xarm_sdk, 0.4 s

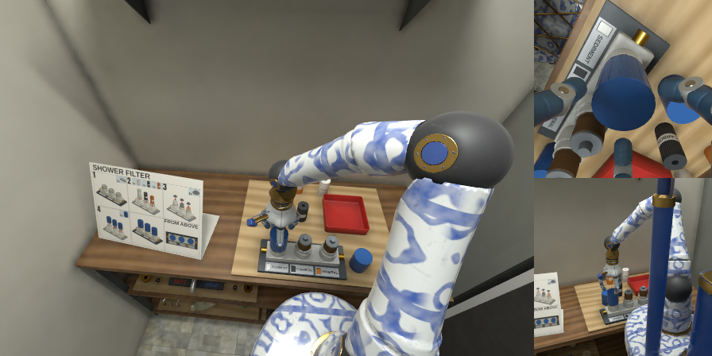R 394 148 176, 0 1 -100, 100 4 0, 68, tips 0 -42 147, 36 21 147, -36 21 147. Base. Head 5 47. Camera 20 157 821, 68 5 -73, 8 -100 0
arm.set_servo_cartesian([394.2, 148.4, 175.9, -179.9, -0.4, 92.2])
arm.set_gripper_position(407)
arm.move_thumb(0.0, -42.4, 147.2)
arm.move_index(35.9, 21.1, 146.6)
arm.move_middle(-36.4, 21.1, 147.0)
base.move(0.0, 0.0, 0.0)
head.move(4.5, 47.1)

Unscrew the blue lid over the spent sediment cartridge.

arm.set_servo_cartesian([394.4, 147.8, 173.9, -179.8, -0.3, 38.4])
arm.set_gripper_position(410)
arm.move_thumb(0.0, -42.9, 147.2)
arm.move_index(36.0, 20.7, 146.7)
arm.move_middle(-37.0, 21.2, 147.0)
